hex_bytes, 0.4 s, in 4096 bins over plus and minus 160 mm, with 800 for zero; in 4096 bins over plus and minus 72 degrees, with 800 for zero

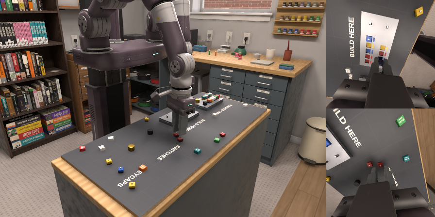R 58 380 701, 0 100 -1, 55 -1 -84, 22. L 79 372 924, 1 100 -1, -76 1 65, 14. Base. Camera 1283, 0 40 92, 100 -1 0

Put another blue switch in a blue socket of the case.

7F18048AA8027FF847C2F7F37F0848800800800FFF800800800
